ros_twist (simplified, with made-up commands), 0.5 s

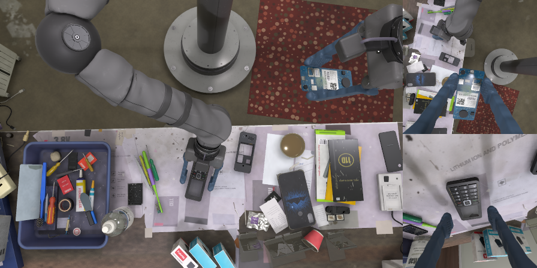R 643 -364 38, 45 -36 -82, 63 78 0, 68. L 551 -92 408, -14 -28 -95, -92 38 2, 43. Camera 610 -348 901, -10 6 -99, 41 91 1

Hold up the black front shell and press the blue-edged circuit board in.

right_twist: {linear: {x: 0.001, y: -0.001, z: -0.022}, angular: {x: 0.00, y: 0.00, z: 0.00}}
right_gripper: {position: 0.069}
left_twist: {linear: {x: 0.000, y: 0.000, z: 0.000}, angular: {x: 0.00, y: 0.00, z: 0.00}}
left_gripper: {position: 0.028}
